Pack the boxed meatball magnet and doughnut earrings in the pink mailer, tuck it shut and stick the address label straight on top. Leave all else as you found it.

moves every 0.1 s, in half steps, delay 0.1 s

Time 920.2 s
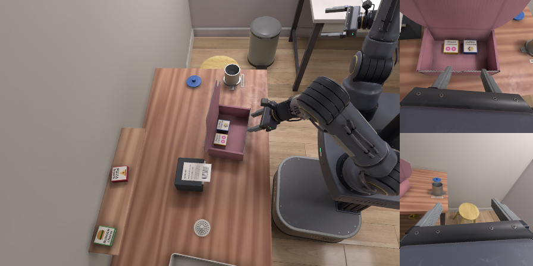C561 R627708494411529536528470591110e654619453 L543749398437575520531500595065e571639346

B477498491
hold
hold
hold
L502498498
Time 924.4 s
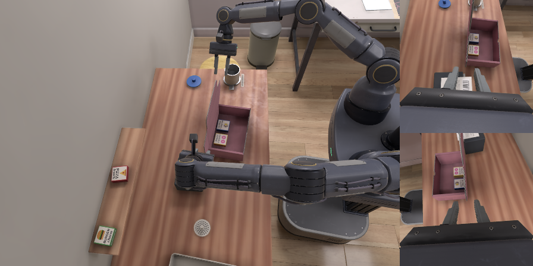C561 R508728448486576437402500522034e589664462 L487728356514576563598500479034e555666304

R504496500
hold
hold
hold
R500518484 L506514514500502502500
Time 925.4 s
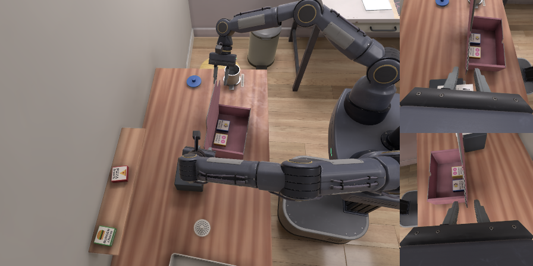C561 R506739439486577438403500522034e586666460 L489739365514577563597500478034e553669308

R500516482 L506516516
R502504492 L504504504
hold
R502498500
hold
hold
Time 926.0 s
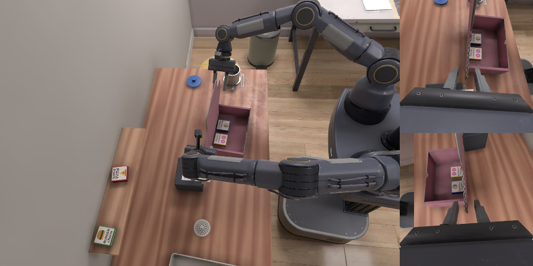C561 R506741437486577438403500522034e586666459 L490741367514577563598500478034e553670308

R502498500500500500466 L502498500500502500466
hold
hold
hold
hold
hold
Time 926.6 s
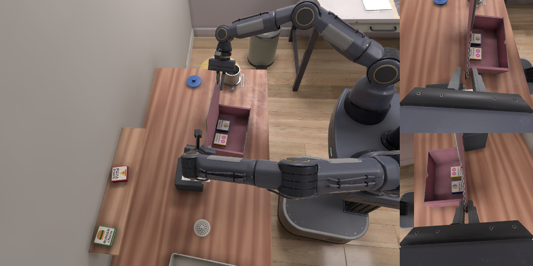C561 R506741437486577438403500522002e586667459 L490741367515577563597500477008e552670309

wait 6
L504498498
hold
hold
hold
R506498500500510500500 L504498498500490500500
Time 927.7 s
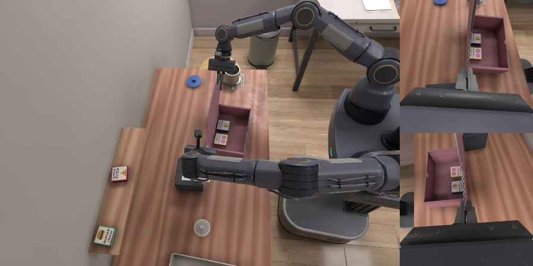C561 R505741437486577438403500522002e586667459 L490741367515577563597500477002e553670308

R510498500498518500500 L506498498500478500500
R512498498498524500500 L510498498500472500500
R512498496498530500500e530466514 L512498498500470500500
R514498496498534502500 L514498498500468500500
R514498494498534502500 L516498500500464500500
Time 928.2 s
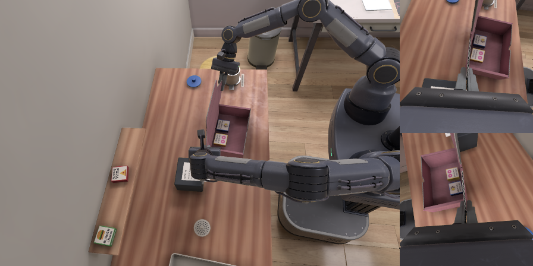C561 R507741437473577442409500542002e593657462 L492741367501577564600500499002e558659303

R512498494500536500500 L516498500500462500500
R512498492500536500500 L514498500500464500500
R512498492500536500500 L512498502500464500500
R512498492500536502500 L514498504500464500500
R512498490500536502500 L516498504500464502500
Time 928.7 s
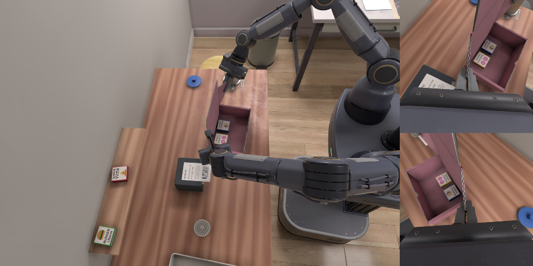C561 R510741435455577454429500570002e600647460 L495741368479576561594500533002e564649302

R512498490500536502500 L516498504500464502500
R510498488500536504500 L514498506500464502500
R510500488500536506500 L514500506502464504500
R510500488500536506500 L514500506502466504500
R508500488500534506500 L514500506502466504500
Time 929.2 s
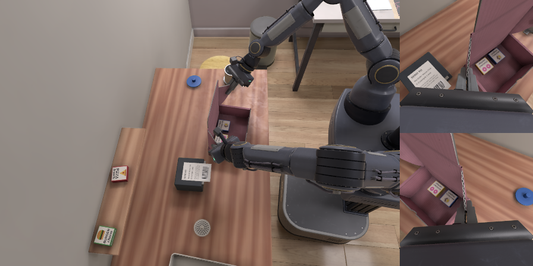C561 R513742432440575473457498590002e603641457 L499741369457575550578502563002e569642306

R508500488500534506500 L514502508504464506500
R508502488500534508500 L514502508504466506500
R508502488498534510500 L512502508504468508500
R508502488498534512500 L514502510506468510500e494502528
R508504486498532512500 L514504508506468510500e490508530
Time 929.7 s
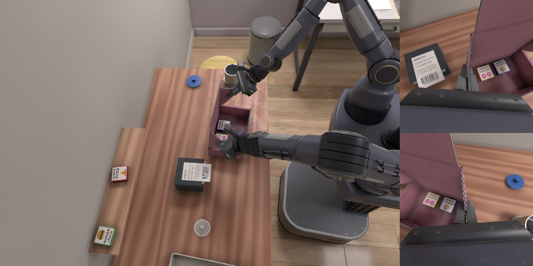C561 R515742429429570495489497599002e602643459 L502742371438570535553504585002e569640313

R510504488498532514500 L514504508508468512500e486514526
R510506488498530516500 L514506508510468514500e480524524
R510508486498530520500 L514506506510470516500
R510510488500526524500e458542488 L514508504510474520500
R512512490500522528500 L514512502512478524500
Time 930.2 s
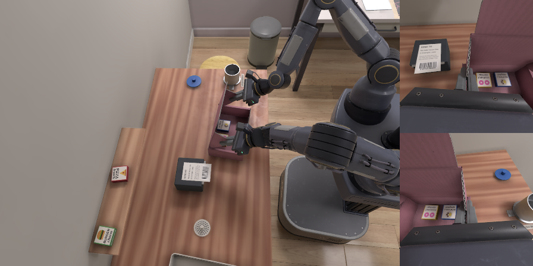C561 R518744425421559516519499598002e593652458 L506744373421558519525501597002e564646320

R512514492502516530500 L516514500512486528500
R514518494504510534500 L516516498510490532500
R514520496506506536500 L514518498510494534500
R514520498508502536500 L512518498508496534500
R512520498508500534500 L512518496506500534500e470582522
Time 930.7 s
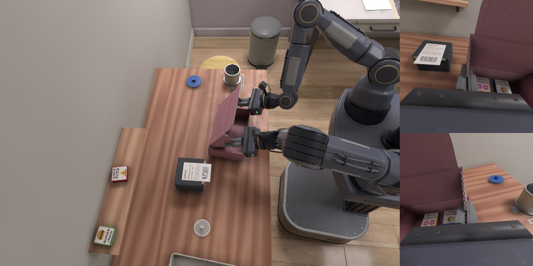C561 R521749423409532526529505596002e582671455 L510749374407532516515496599002e554664328

R512518500510498530500 L510518496504502532500e472584508
R510516500512496526500 L508516494502504528500e480572506
R508514500510494520500 L506512494500504522500e486556500
R506508502506496512500 L504506496498502512500e492534494
hold
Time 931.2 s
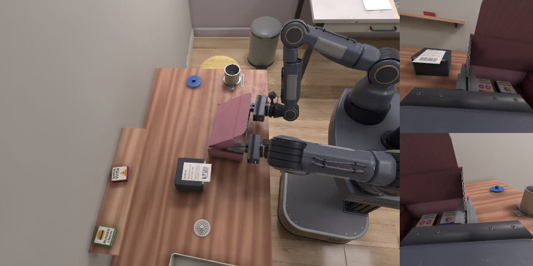C561 R523754423403508524525503597002e577684452 L512753373402508520519497598002e550681329

hold
R502498500
hold
hold
L500500498
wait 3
R502498500500500502540
R502498500500500502540
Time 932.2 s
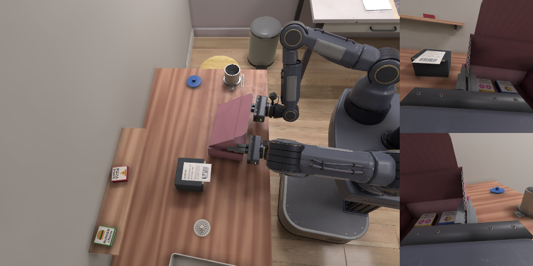C561 R523754423403508524524502597002e577684452 L512754373402507520520498598002e550681328

R502498500500500502540
R502498498500500502540
hold
hold
hold
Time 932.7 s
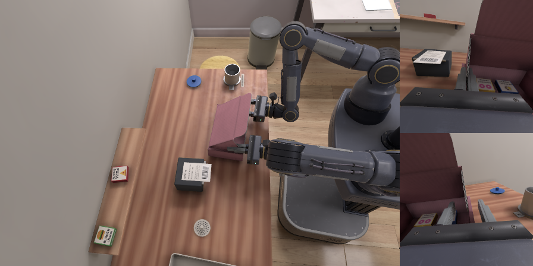C561 R523754423403507524524502597050e577684452 L511754372402508519519498598002e550681328

hold
R520498496
R552498490
R572496494496502498500e500510502
R580492504490504496500e508508522
R568486522482506492500e524496546
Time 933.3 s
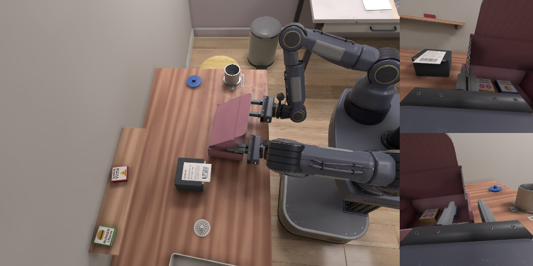C561 R535753422403509525525504597050e578686454 L511754372402508519519498598002e550681328

R542482544472508490500
R524480548474510488500
R518480534482512486500
R514476522486516484500
R514472522486522482500
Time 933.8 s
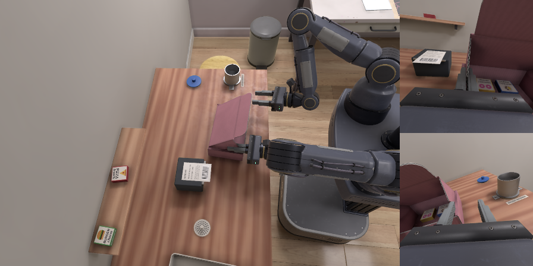C561 R544748432408525530536520591050e588676467 L511754373402508519519498598002e550681328

R514466520482524482500
R512464514478522482500
R508460510476522484500
R506458506476522486500
R504458504472520486500
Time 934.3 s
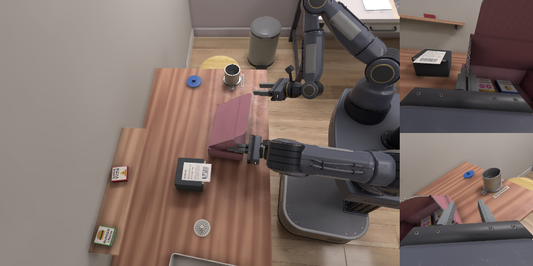C561 R547739436422547542558529576050e599660471 L511754372402508519519498598002e550681328

R502458502470518488500
R502458502470518490500
R500458500470516492500
R498460500468514494500
R496464498466512496500
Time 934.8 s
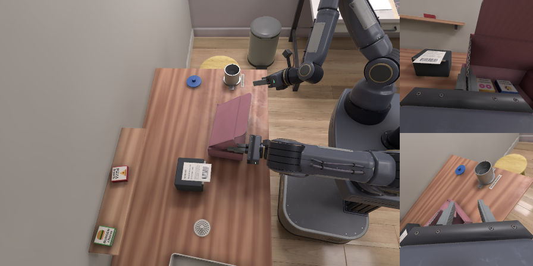C561 R547728437434565537572541556050e615646475 L511754372402508519519498598002e550681328

R492466492464510496500
R488470488464508496500
R486474484464506496500
R484478480464504498500
R480480476464504498500
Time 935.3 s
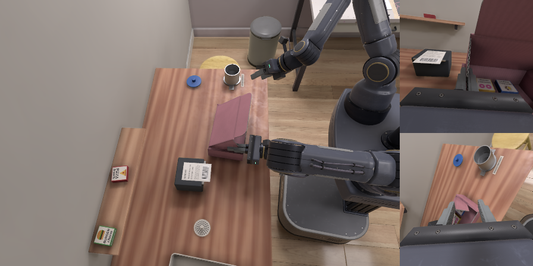C561 R543720434439578518578553533050e627643478 L511754372402508519519498598002e550681328

R478484472464502498500
R474490468466500500500
R470496462466498500500
R472500464470498500500
R480502472476498500500
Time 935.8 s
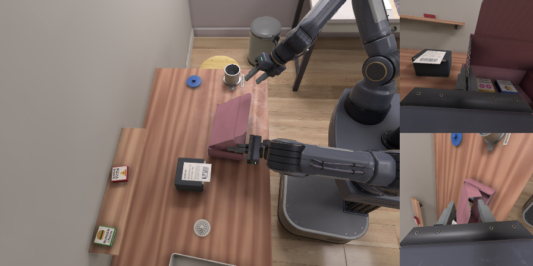C561 R536717425441580492579560514050e625650482 L511754372402508519519498598002e550681328

R478502466478500496500
R468506448474504490500e446544502
R460510434470508488500e432552496
R458512430468510486500
R456510422466508488500
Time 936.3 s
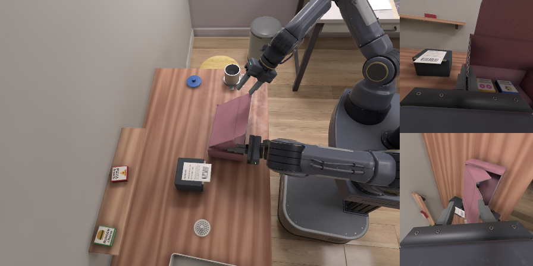C561 R527719413446580474584554496050e612661482 L511754372402508518518497598002e550681328

R460512432468510488500 L502498500500502502500
R482512446474508492500
R512518468486504496500
R530528482
R530536490498500498500
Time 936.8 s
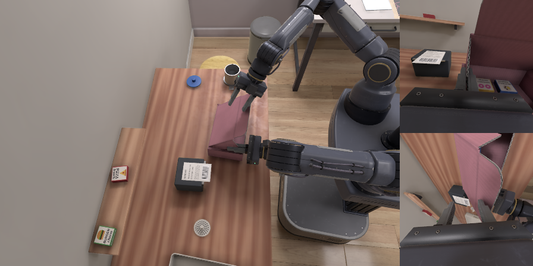C561 R523723399451577460587545480050e604667480 L511754372402507520520498598002e550681328

R522546494500500496500
R510554498500500494500e486532502
R496552502500500494500
R486550504498500492500
R480546506500500492500
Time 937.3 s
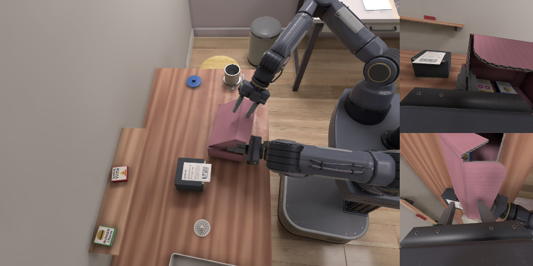C561 R524734398454578459589541479050e601673480 L511754372402505520520497598002e549682329

R480542506 L502498500
R482530506
R492516502
hold
hold
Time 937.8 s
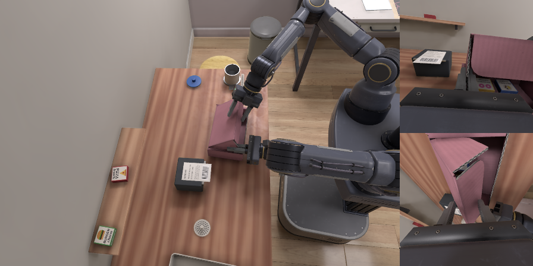C561 R521741399457580458590538479050e598678479 L511754372402507519519499598002e550681329

hold
R500500502500500500482
hold
hold
hold
hold
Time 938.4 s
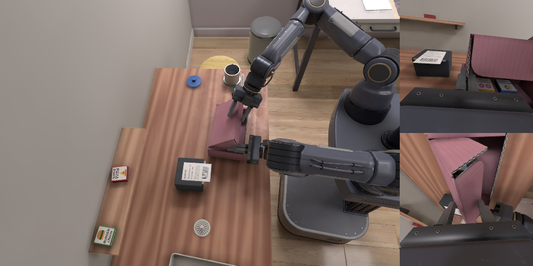C561 R520741399457580458590537478040e599678479 L511754372402508519519499598002e550681328

R502502498502498500496
hold
hold
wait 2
L500496500502500502512
hold
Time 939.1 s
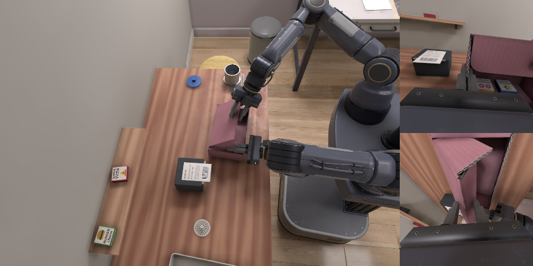C561 R520741399456580458590538479032e598678479 L511754372402508519519498598002e550681328

hold
hold
L516500494
L542500488
L566498478496502502500
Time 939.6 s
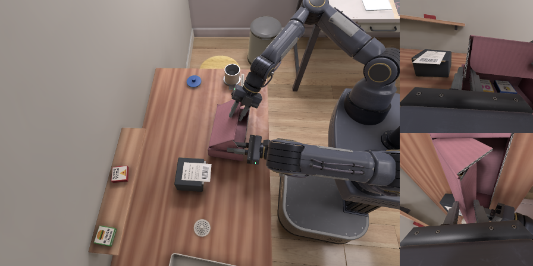C561 R520741399456580458590538479032e598678479 L514753372402507519519498598014e549682328

L580494464490504506500
R506508498502500504500 L568488454484506510500e494516482
R510516498504500512500 L534486450476510512500e498506470
R514522498506500518500 L506486450472512514500e500492464
R516528498508498522500 L498486454472512516500e500490460
